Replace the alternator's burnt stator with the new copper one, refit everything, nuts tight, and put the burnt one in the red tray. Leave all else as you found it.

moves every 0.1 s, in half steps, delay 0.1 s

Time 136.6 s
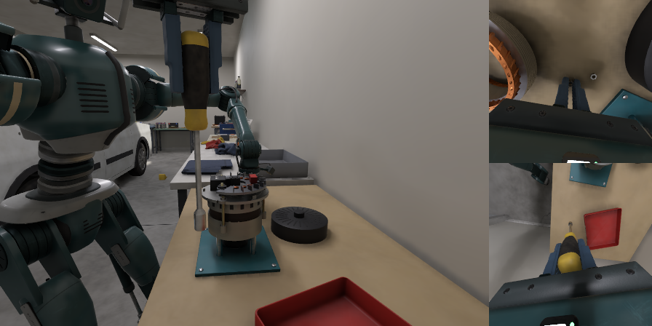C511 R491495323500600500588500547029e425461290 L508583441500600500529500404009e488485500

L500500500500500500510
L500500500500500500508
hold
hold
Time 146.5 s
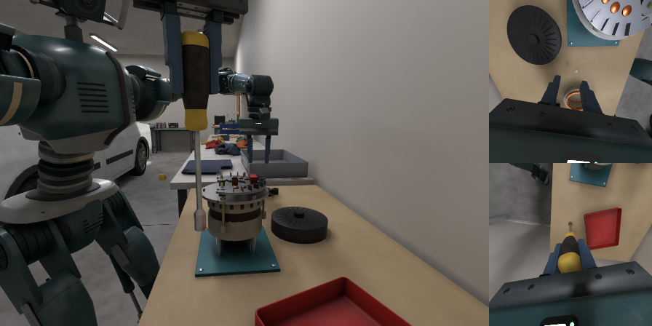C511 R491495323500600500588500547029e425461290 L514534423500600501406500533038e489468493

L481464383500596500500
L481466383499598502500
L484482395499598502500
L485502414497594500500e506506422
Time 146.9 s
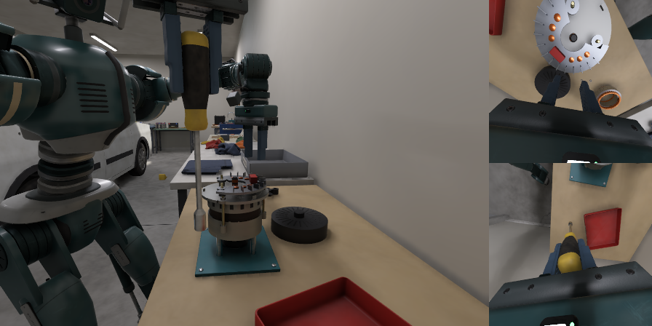C511 R491495323500600500588500547029e425461290 L509528398500600501451499587038e494467472

L491522446498576499500
L497534480500550500500
L500526497500526500500
hold
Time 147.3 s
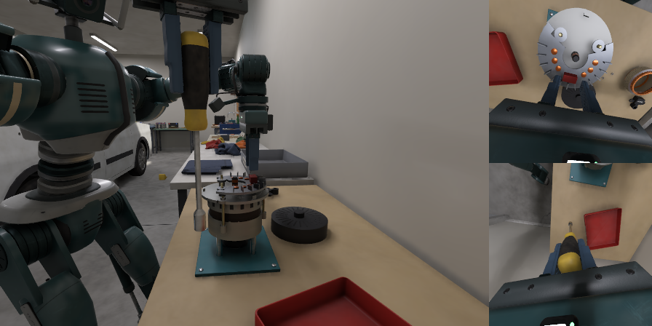C511 R491495323500600500588500547029e425461290 L508533391500600500491500600038e494470465

L500500500
hold
L500502500
L500514500
L500526500
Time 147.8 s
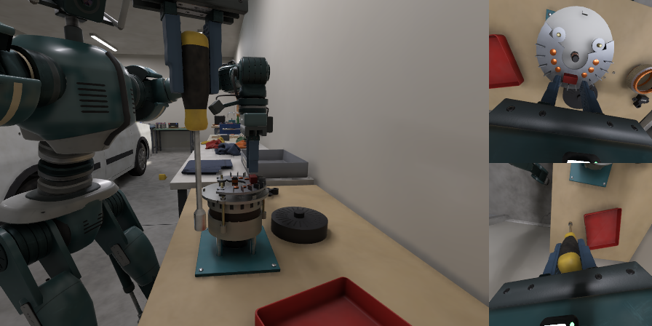C511 R491495323500600500588500547029e425461290 L508534391500600500490500600038e494471465

L500530500
L500526500
L500516500
hold
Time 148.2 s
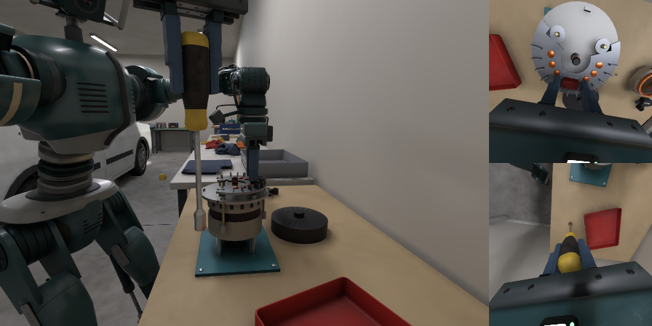C511 R491495323500600500588500547029e425461290 L508539391500600500490500600038e495473464

hold
L500498500500500500462
hold
L500500500
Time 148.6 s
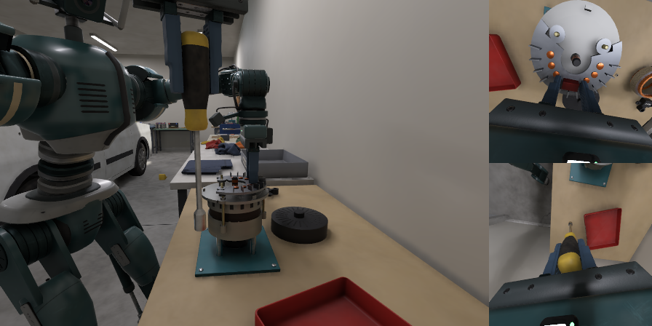C511 R491495323500600500588500547029e425461290 L508539391500600500490500600030e495473464

hold
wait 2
L500484500
L500466500
L500438500
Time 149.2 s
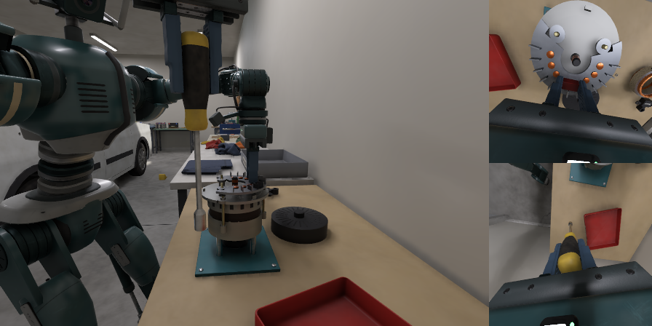C511 R491495323500600500588500547029e425461290 L508537391500600500490500600029e495472465

L502420507
L520420533500498500500
L541440566499496502500
L556476592499494502500
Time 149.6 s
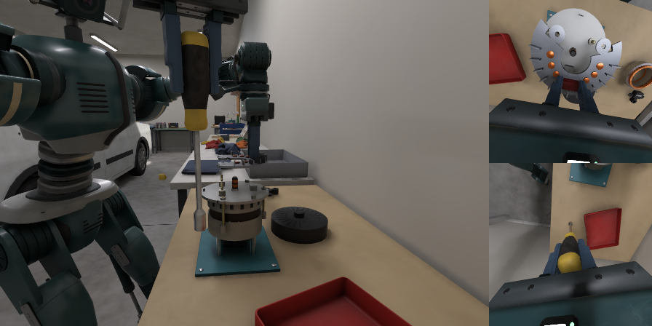C511 R491495323500600500588500547029e425461290 L513521398500600500489500599029e493466471

L562512604500494500500
L563532605500494500500e491516576
L563534605500494500500
L564534604500494500500
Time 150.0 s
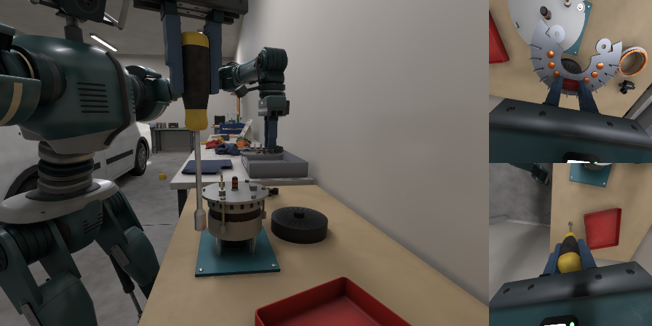C511 R491495323500600500588500547029e425461290 L526525421500600499485501599029e491469488

L563536605500494500500
L563540605500494500500
L561544601501494498500
L559554597501494498500
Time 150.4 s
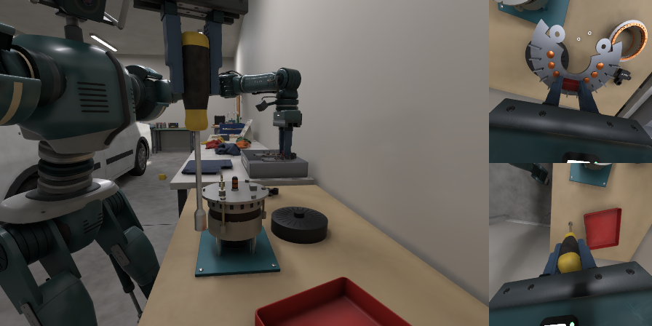C511 R491495323500600500588500547029e425461290 L538533440500600499481501598029e488475498

L555568589500494500500
L546586572500496500500
L535604557e502542497
L518616529e505544486
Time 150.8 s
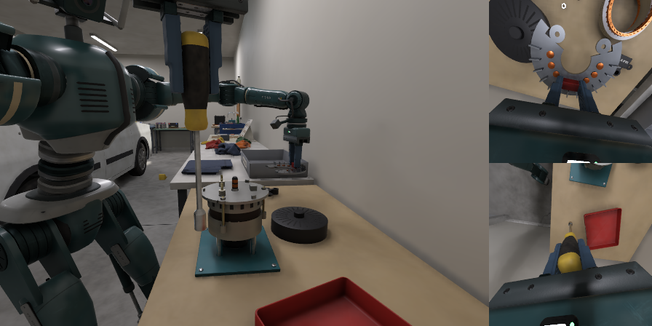C511 R491495323500600500588500547029e425461290 L550553460500600499477500597029e488484500

L506618509
L501606498
L500588497
L500560497
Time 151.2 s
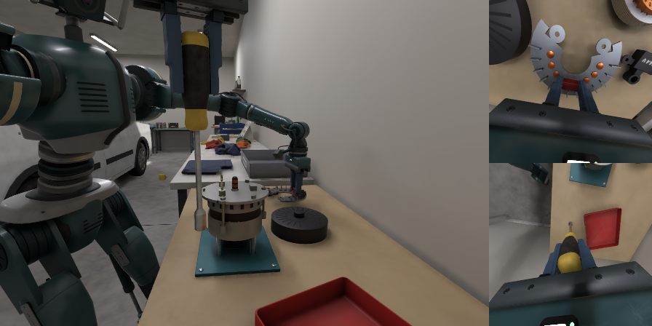C511 R491495323500600500588500547029e425461290 L551574461500600500477500597029e489494495

L500534497
L500514497
hold
hold
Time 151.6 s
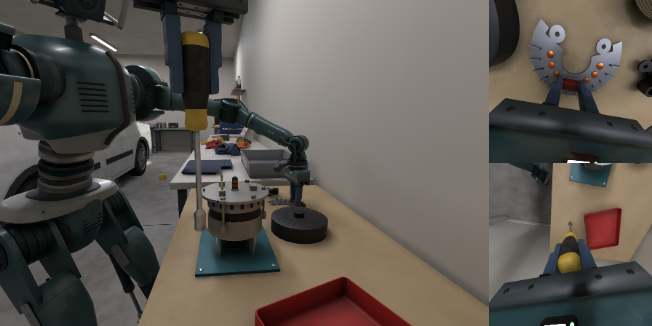C511 R491495323500600500588500547029e425461290 L551581461500600500477500597029e490497494

L500502500500500500510
L500502500500500500509
hold
hold
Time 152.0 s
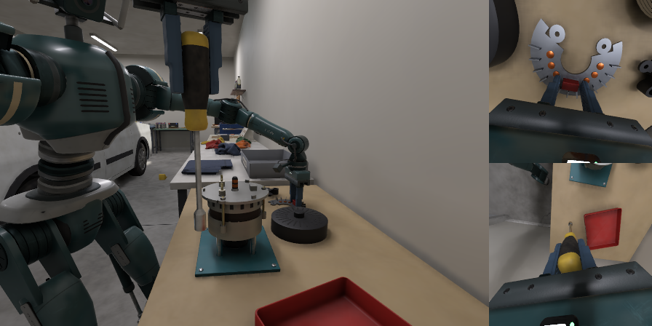C511 R491495323500600500588500547029e425461290 L551581461500600500478500597038e490497493

hold
hold
R499498522500526500500 L500480500
R498496546502554501500 L500458500
R495494569503578502500 L500434500
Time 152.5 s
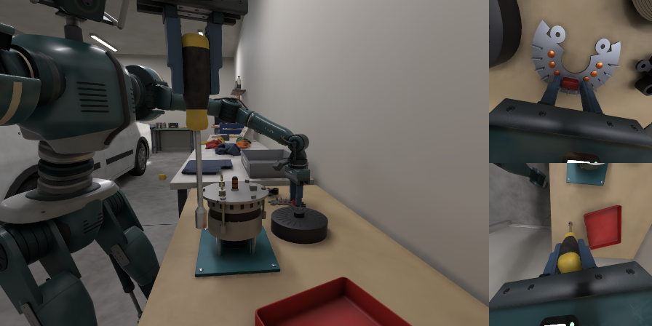C511 R490495330500600501598500522029e427460291 L551575461500600500478500597038e489495495

R494492584505596504500 L498418499499500502477
R496492592506606505500e525468529 L499412502
R496492592505610506500e525464534 L499420502
R494492594505612506500e525464536 L500438500
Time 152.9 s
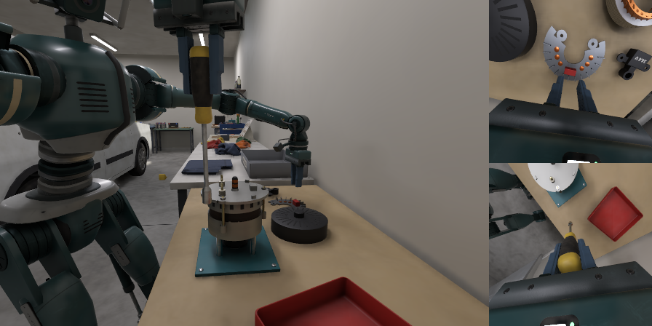C511 R489493347500600504589502455029e432454297 L551559461500600500477500597018e488486499

R494494594504612508500e525464539 L498460499
R496492592506610509500e525462544 L500480500
R494492594506612509500e523460550
R496492595504612511500e522458554
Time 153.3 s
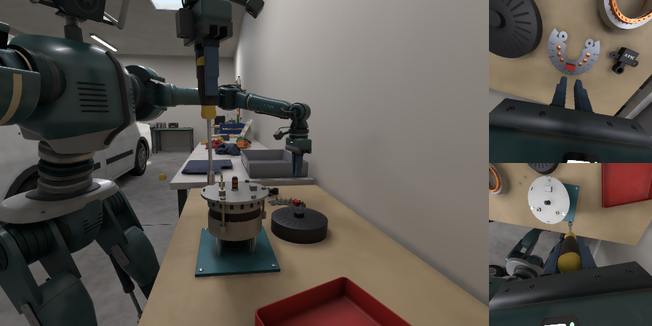C511 R488492370500600508518508402029e437446307 L551553461500600500477500597015e488484500

R496492592504610511500e519456557
R496492595506612512500e515454564
R496492592506610512500
R496492592506612515500
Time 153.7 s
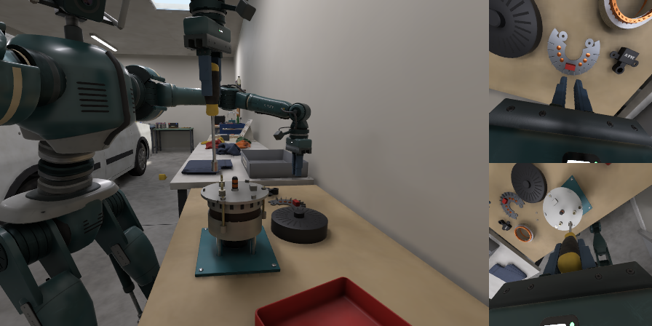C511 R487491388500599512448510415029e441436320 L551554461500600500477500597015e488484500

R496498585505610516500
R497520563505606516500
R499540537505596514500
R501544516503576512500
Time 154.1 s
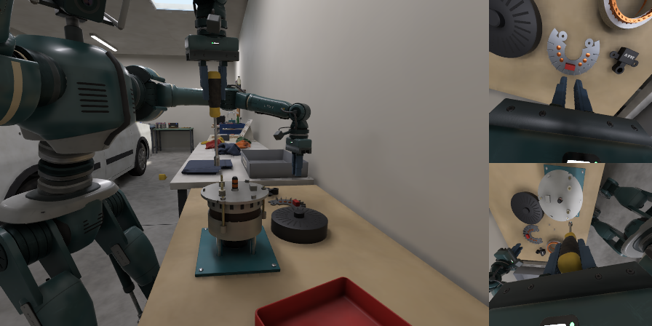C511 R486496402501599515401503484029e442430332 L551553461500600500477500597015e488484500

R500536503503552510500
R500520500502526504500
hold
R500500500500500500500
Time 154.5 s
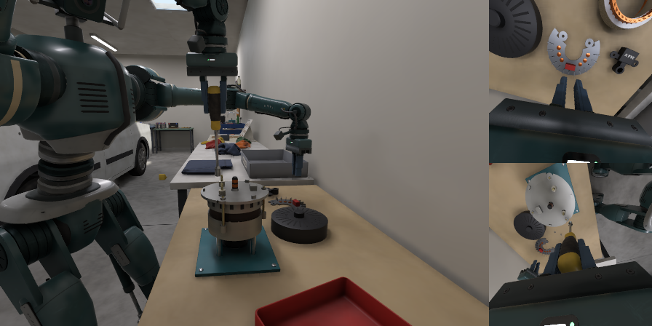C511 R486500402501599516400501501029e442429333 L551553461500600500477500597015e488484500

hold
R502500497
R511504486
R521508476
R517510480
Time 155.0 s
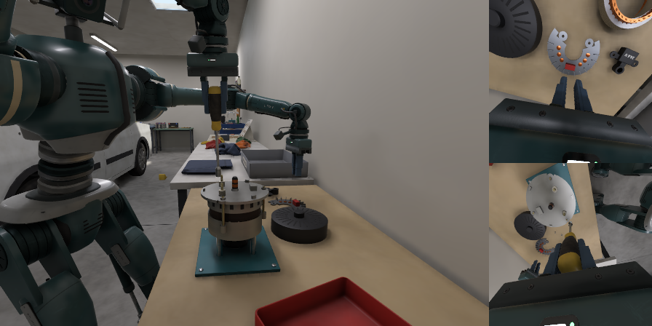C511 R488501400501599516400500500029e442431332 L551553461500600500477500597015e488484500

R506510492
R500508500
R500506500
R500504497
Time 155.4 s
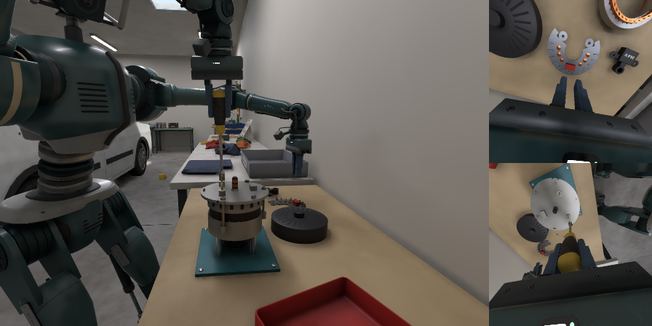C511 R489503399500599516400500500029e443432332 L551553461500600500477500597015e488484500

R499502494
hold
hold
hold
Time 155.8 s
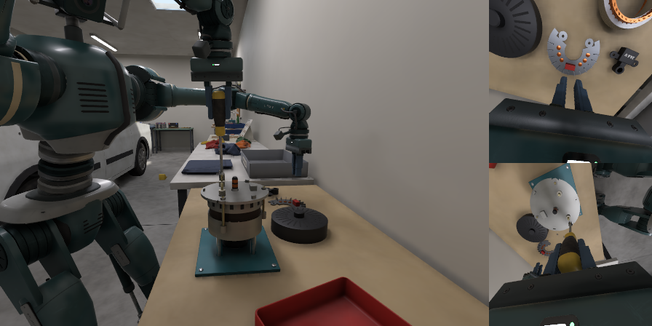C511 R489503398501599517400500500029e443432331 L551553461500600500477500597015e488484500

R500500500497502500500
hold
hold
hold
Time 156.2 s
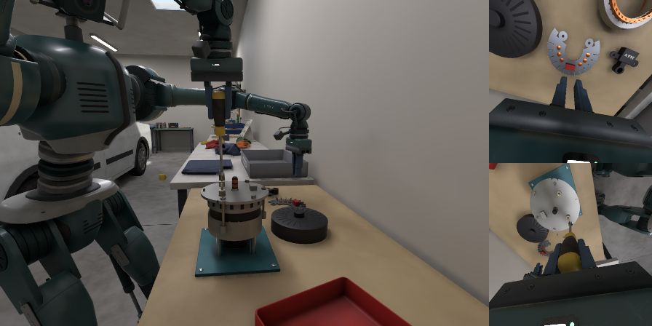C511 R489503398500599517400500501029e443432331 L551553461500600500477500597015e488484500

R500498500
R500496503
R500498503
R499504502
hold
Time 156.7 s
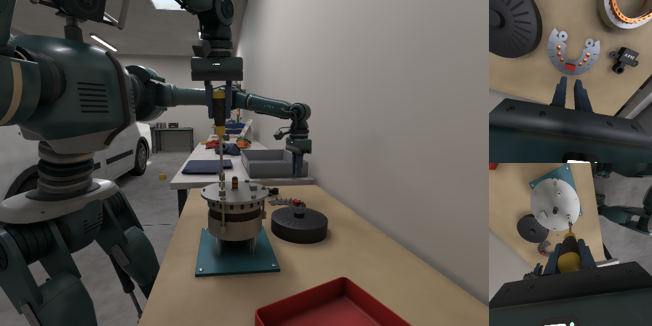C511 R489503399501599516400500501029e443432332 L551553461500600500477500597015e488484500

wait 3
R500502500
R501502498
R501502496
hold
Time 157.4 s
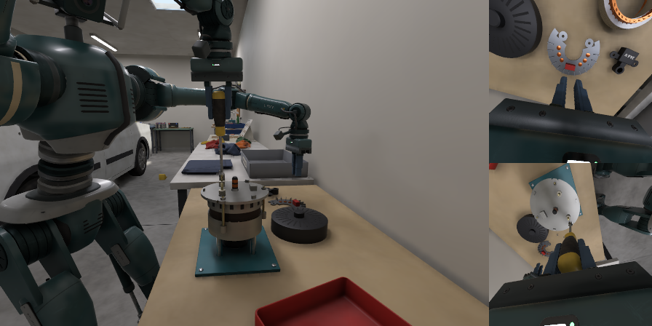C511 R489503398500599517400500501029e443432331 L551553461500600500477500597015e488484500

R500502497
hold
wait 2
R499502504498494499500
R500502510497488498500
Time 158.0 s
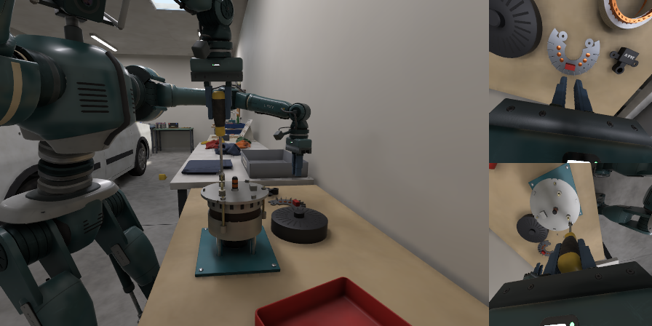C511 R489503398501599517400501500029e443432331 L551553461500600500477500597015e488484500

R500500520491490498500
R502500527487492500500
R501502526487466498500
R499502522491436496500
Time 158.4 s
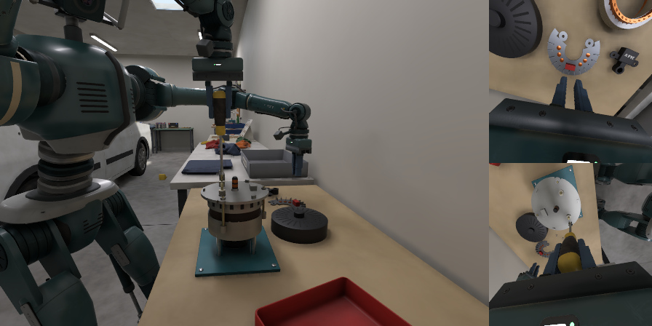C511 R489503402500600509400501491029e445431338 L551553461500600500477500597015e488484500

R499504512496422495500
R501506506499420494500e516520495
R500506503501420496500
R500506503501418496500
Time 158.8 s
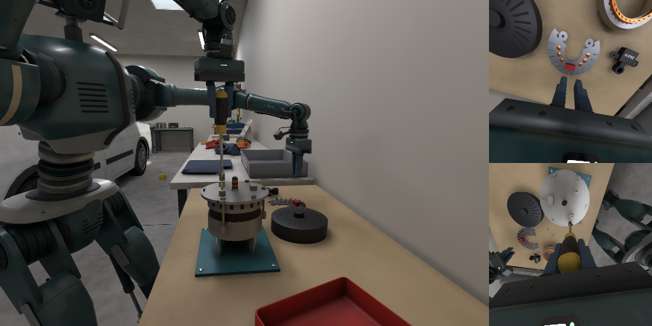C511 R489503404500600505421503439029e449435338 L551553461500600500477500597015e488484500

R501508506497418498500
R500508507494424498500
R498502506496452499500
R498502503
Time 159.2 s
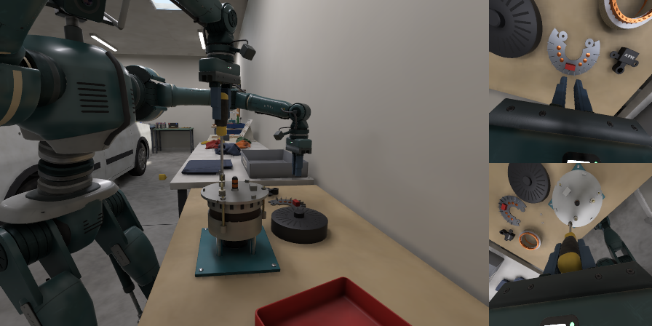C511 R490503405500600502464502407029e452440338 L551553461500600500477500597015e488484500

R499502502500490500500
hold
hold
R498502503498448499500
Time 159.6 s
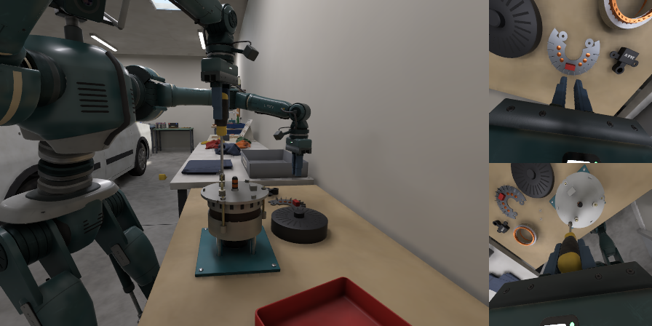C511 R490503405500600502467501406029e452440338 L551553461500600500477500597015e488484500

R499502504498400499500
R500502503498380499500e518528496
R500502500500382500500
R498502499500386500500
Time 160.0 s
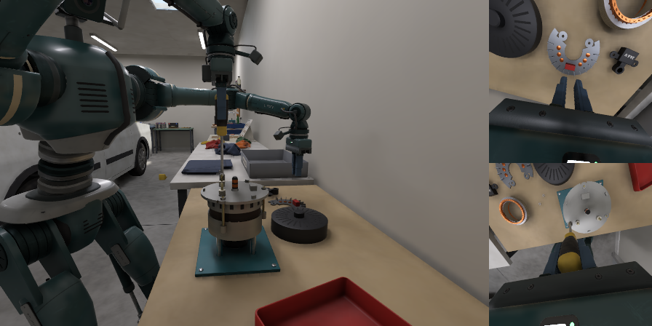C511 R490504406500600500534500406029e456445338 L551553461500600500477500597015e488484500

R498502499500382500500
R500502500500382500500e511524496
R500502500500382500500
R500502500500386500500
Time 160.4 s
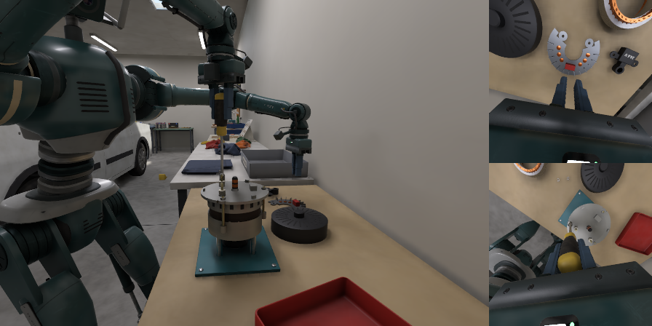C511 R490503406500600500594500465029e458451337 L551553461500600500477500597015e488484500

R500502500500386500500
R500502500500384500500
R498500499498384499500
R500500500498386499500e506516502
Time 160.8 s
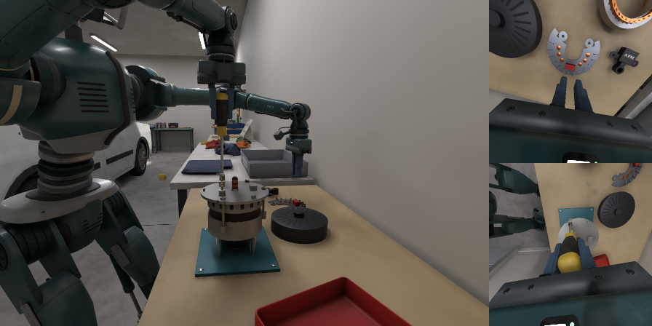C511 R490503406501600500582500557029e461457336 L551553461500600500477500597015e488484500

R500500500498384499500
R500500500498384499500
R500500500498384499500
R501500498500382500500e504512501
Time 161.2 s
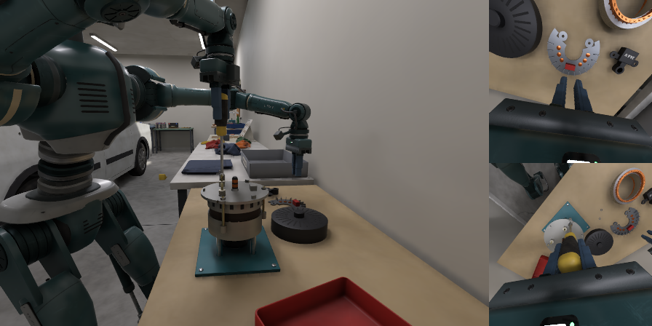C511 R490503406501600500511500599029e462461336 L551553461500600500477500597015e488484500

R501500498500382500500
R500500500500384497500
R502498501500392497500
R502492501500434500500
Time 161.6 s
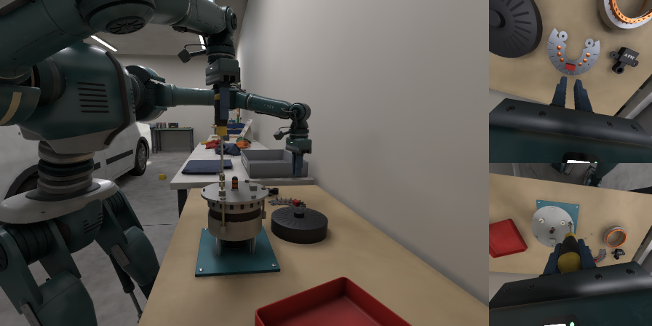C511 R490503406501600500439500579029e463464337 L551553461500600500477500597015e488484500

R502484501500484500500
R500486500498542499500
R500494500498588499500
R498498499500608500500
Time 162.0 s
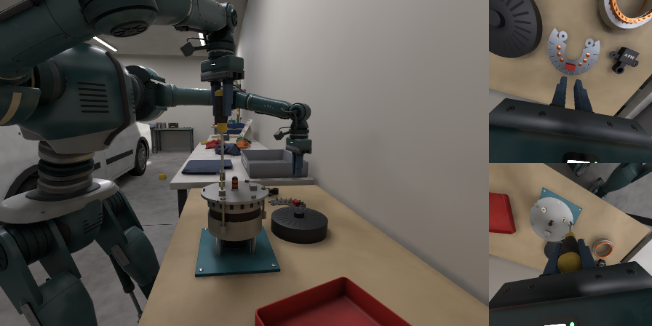C511 R490501406501600499451501587029e463462337 L551553461500600500477500597015e488484500

R498498499500610500500
R498500499500612500500
R500500500502614501500e493478500
R500500500502612501500
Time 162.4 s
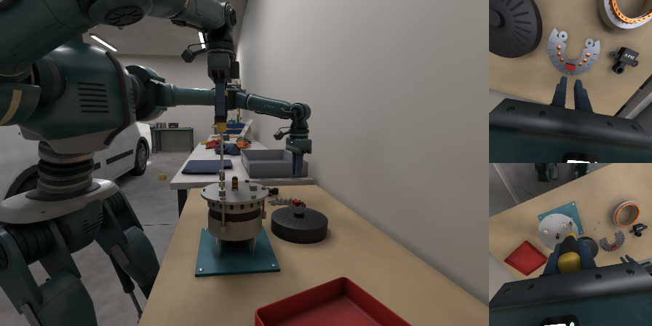C511 R490501406501600500531500595029e462458337 L551553461500600500477500597015e488484500

R500500500499614502500
R498500499499612502500
R500500500499612502500
R500500497499612502500e489474502
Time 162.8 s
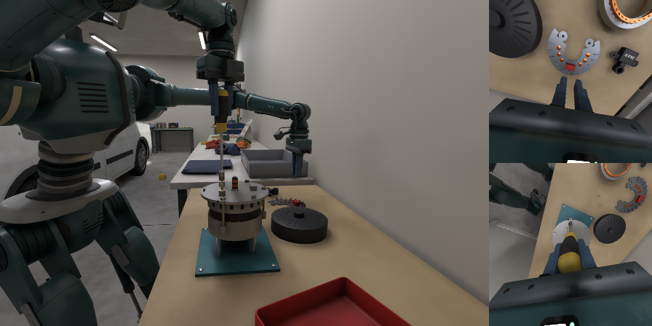C511 R490501406500600499587500549029e460454337 L551553461500600500477500597015e488484500

R500500500500612500500
R500498500500612500500
R500498500499612502500
R500500500499614502500
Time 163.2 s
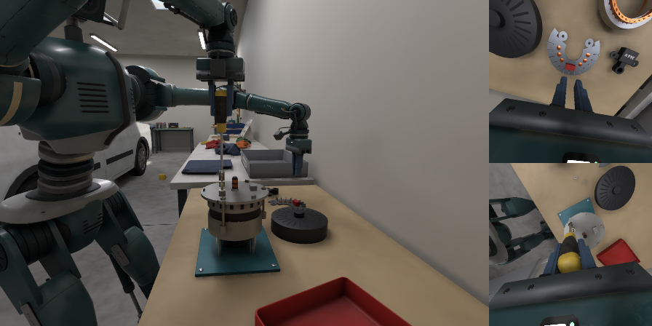C511 R490501406499600499595500469029e458449337 L551553461500600500477500597015e488484500

R499500502500614500500
R498500499500612500500e484468505
R500498497499612502500
R500498500499612502500
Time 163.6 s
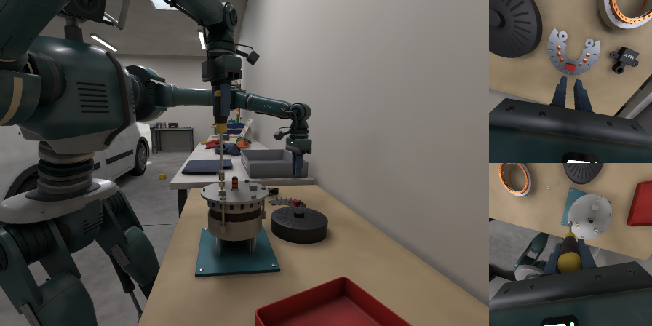C511 R489502406499600500531500405029e454443338 L551553461500600500477500597015e488484500

R500500500499612502500
R500500500499612502500
R500500500500614500500
R500500500500614500500
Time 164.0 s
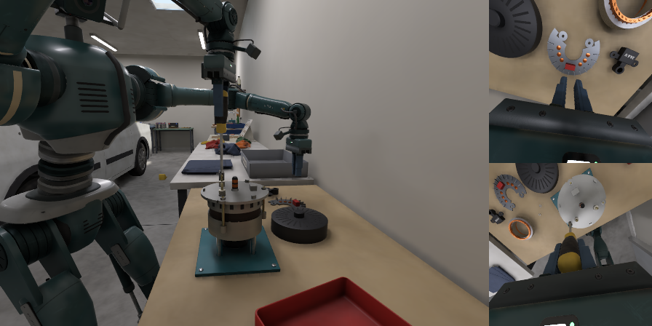C511 R490502406499600500459500409029e451437341 L551553461500600500477500597015e488484500

R498500499500612503500e476464519
R500498500500612503500
R500500500499604502500
R500506500500564500500
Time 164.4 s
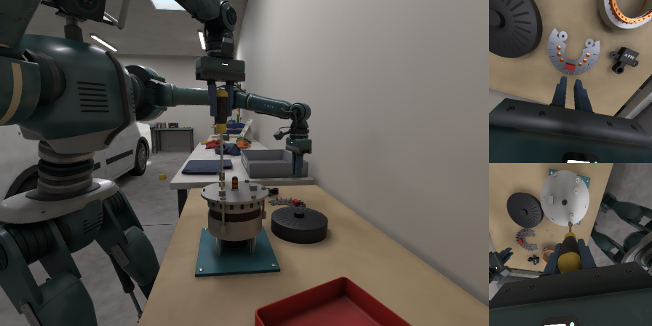C511 R489502406500600501405500470029e446430345 L551553461500600500477500597015e488484500

R500510500500522500500
R500508500500504500500
hold
hold
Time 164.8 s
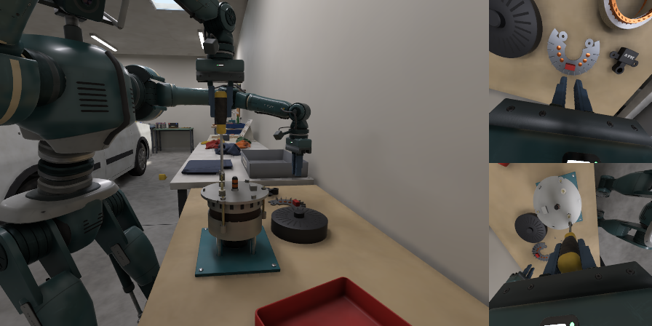C511 R489503405500600501401500489029e445429346 L551553461500600500477500597015e488484500

R501508498500450500500
R501508498500400500500
R502502501501380498500
R500500500501380498500
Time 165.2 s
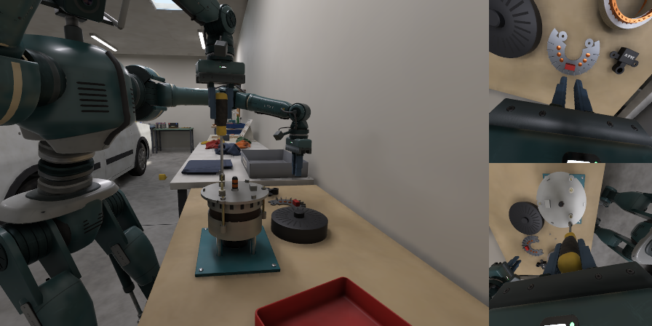C511 R490504406500600501423500436029e449434342 L551554461500600500477500597015e488484500

R500500500501382498500
R500500500501380498500
R500500500500382500500e517528490
R500500500500382500500
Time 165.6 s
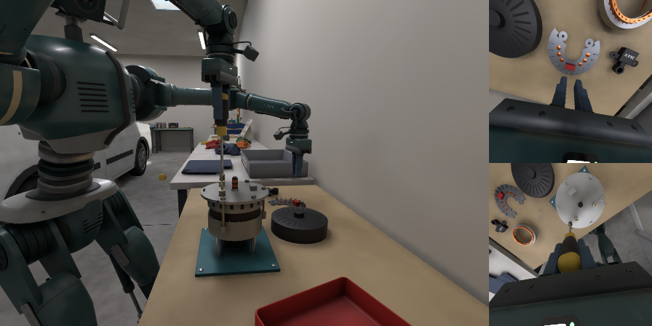C511 R490504406500600500490500401029e454441339 L551553461500600500477500597015e488484500

R499500502501380498500
R498500499500382500500
R500500500500382500500
R500500500500382500500e511524496
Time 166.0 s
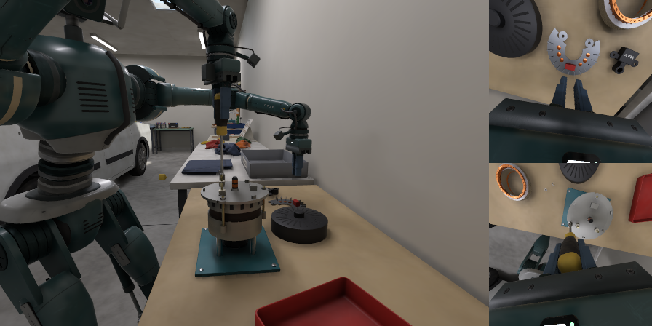C511 R490503406500600500570500428029e457448337 L551553461500600500477500597015e488484500

R500500500500380500500
R500500500500380500500
R500500500500382500500
R498500499500382500500
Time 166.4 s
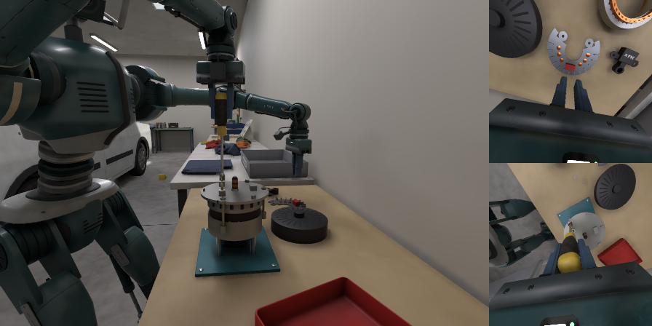C511 R490503406500600500600500509029e460454337 L551553461500600500477500597015e488484500

R498500499500380500500e507518500
R500500500500382500500
R500500500498380499500
R500500500498380499500
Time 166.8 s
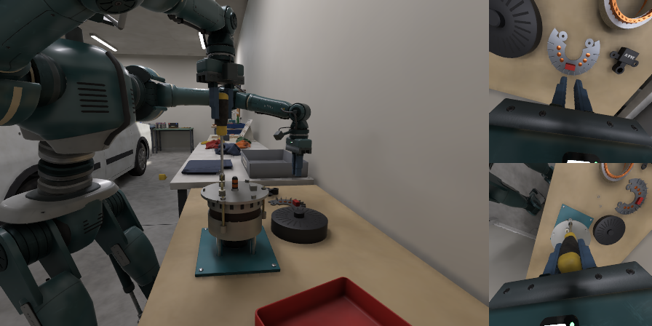C511 R490503406500600500547500588029e461458336 L551553461500600500477500597015e488484500

R500500500498382499500
R500500500500382500500e504514501
R502498501501382498500
R500498500501388498500
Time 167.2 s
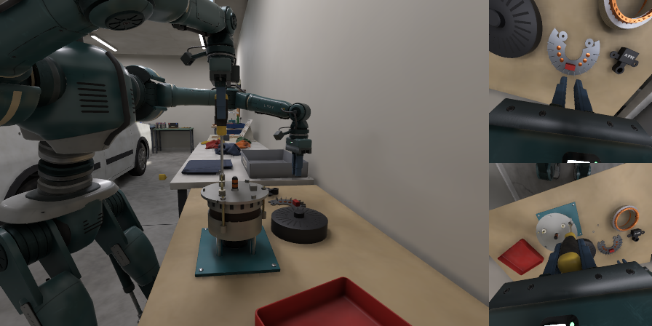C511 R490503406500600500473500596029e463462336 L551553461500600500477500597015e488484500

R502490501500428497500
R502484501498484499500
R500486500500544500500
R498494499500588500500
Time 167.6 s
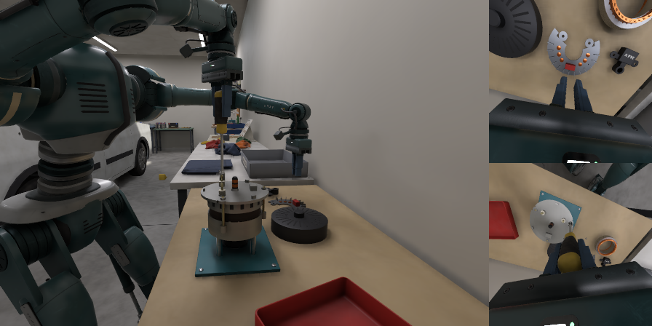C511 R490501406500600500447500585029e463462337 L551553461500600500477500597015e488484500

R501498498500608500500
R500500500500610500500e493476500
R500500500499612502500
R498498499499614502500
